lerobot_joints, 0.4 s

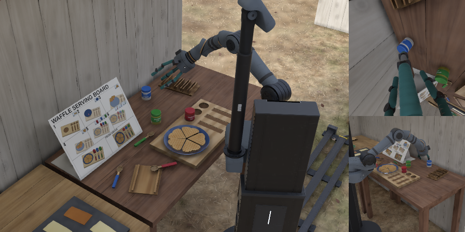R joints 5 -50 51 76 59 42 -23, 529 528 140, -3 75 -66, 5 -65 -76, 80. Torso joints 739. Base. Camera -1511 322 1468, 79 5 -61, 7 -100 0
{"j1.pos": 5.2, "j2.pos": -49.9, "j3.pos": 51.3, "j4.pos": 76.4, "j5.pos": 58.8, "j6.pos": 42.2, "j7.pos": -23.1, "grip.pos": 62, "t1.pos": 738.8, "forward.pos": 0.0, "left.pos": 0.0, "turn_left.pos": 0.0}

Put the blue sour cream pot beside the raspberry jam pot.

{"j1.pos": -2.2, "j2.pos": -42.4, "j3.pos": 59.7, "j4.pos": 66.8, "j5.pos": 59.2, "j6.pos": 39.9, "j7.pos": -18.5, "grip.pos": 62, "t1.pos": 738.9, "forward.pos": 0.0, "left.pos": 0.0, "turn_left.pos": 0.0}
